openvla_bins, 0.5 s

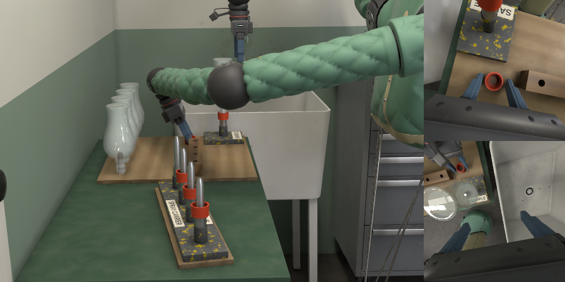R 91 -287 2012, 1 96 27, -5 -27 96, 110. L -74 -13 1956, 43 86 26, 3 27 -96, 49. Base. Camera 553, -1 -96 -27

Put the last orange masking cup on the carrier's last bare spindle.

128 128 128 128 128 128 255 128 131 129 128 128 128 67 128 128 128
